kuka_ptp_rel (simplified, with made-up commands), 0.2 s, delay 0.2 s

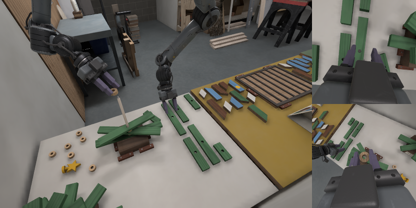R joints 6 35 -46 127 -55 -36 40, 259 21 361, 9 69 -71, 99 -14 0, 31. L joints -41 15 -46 85 57 -25 46, 59 210 83, 40 31 -86, 61 -79 0, 48. Torso joints 682. Base. Camera 610 333 696, -66 -26 -70, -31 95 -6

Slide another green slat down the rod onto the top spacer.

R: PTP_REL {A1 -0.13, A2 -0.17, A3 -0.14, A4 -0.35, A5 0.38, A6 -0.03, A7 -0.52}
R: GRIP(0.6)
L: PTP_REL {A1 0.14, A2 -0.01, A3 0.23, A4 -0.69, A5 -0.59, A6 0.22, A7 0.75}
